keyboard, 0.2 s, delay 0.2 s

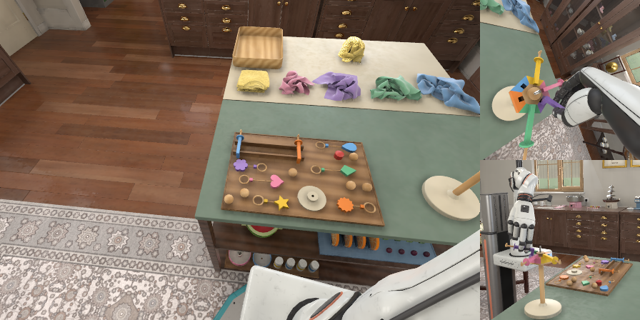R 764 433 343, -2 97 -23, 87 13 47, 5, tips 21 53 176, 33 80 177, 8 79 177, -14 61 79, -31 59 72. Base. Camera 1514, 0 79 62, 100 0 0

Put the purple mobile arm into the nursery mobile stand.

> d1 f2 w2 i1 e1 l1 x5
